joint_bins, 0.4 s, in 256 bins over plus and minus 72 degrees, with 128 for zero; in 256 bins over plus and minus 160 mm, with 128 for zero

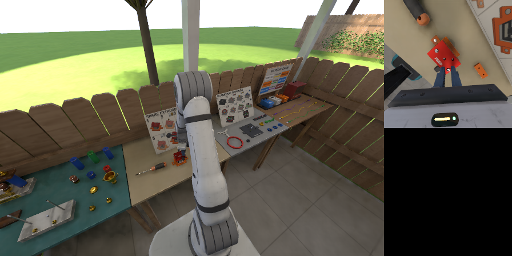R joints 13 32 118 0 30 111, 506 -100 87, -1 0 -100, 83 -56 -1, 14. Torso joints 507. Base. Camera -2 110 768, 67 -36 -65, -47 -88 0

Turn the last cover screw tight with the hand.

128 128 128 127 127 42 31 128 128 128 128
